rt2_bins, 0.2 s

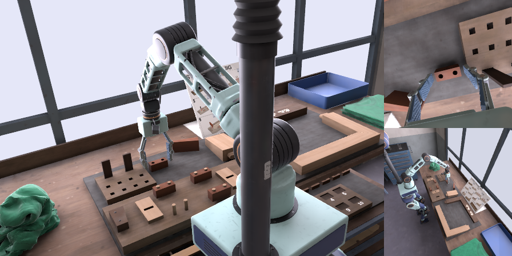R 617 -22 47, 0 0 -100, 9 100 0, 90. Base. Camera -449 490 731, 76 -49 -43, -56 -82 -7

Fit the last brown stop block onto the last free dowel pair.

0 128 128 129 129 129 128 142 128 128 128
